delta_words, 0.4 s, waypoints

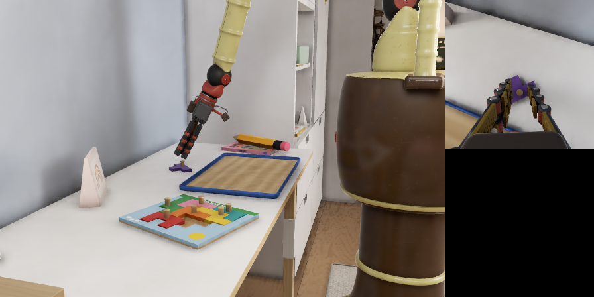R -139 333 1493, -46 89 -3, -8 -1 100, 30. Camera 400, 0 22 98, 100 1 0

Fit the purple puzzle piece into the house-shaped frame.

R down 28
